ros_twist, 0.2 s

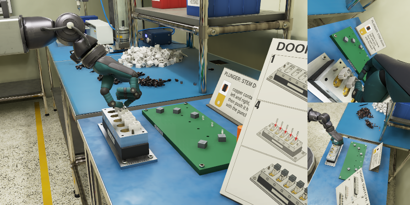R 693 -82 76, -3 -36 -93, 100 0 -3, 0, tips 17 38 104, 19 55 103, 7 36 85, -9 31 77, -18 32 69. Base. Camera 504 -839 368, 31 89 -34, 94 -34 -4

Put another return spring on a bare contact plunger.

twist: {linear: {x: -0.001, y: -0.001, z: -0.006}, angular: {x: 0.00, y: 0.00, z: 0.00}}
gripper: {position: 0.000}
thumb: {thumb_x: 0.000, thumb_y: 0.000, thumb_z: 0.000}
index: {index_x: 0.000, index_y: 0.000, index_z: 0.000}
middle: {middle_x: 0.000, middle_y: 0.000, middle_z: 0.000}
ring: {ring_x: 0.000, ring_y: 0.000, ring_z: 0.000}
little: {little_x: 0.000, little_y: 0.000, little_z: 0.000}
cmd_vel: {linear: {x: 0.000, y: 0.000}, angular: {z: 0.00}}
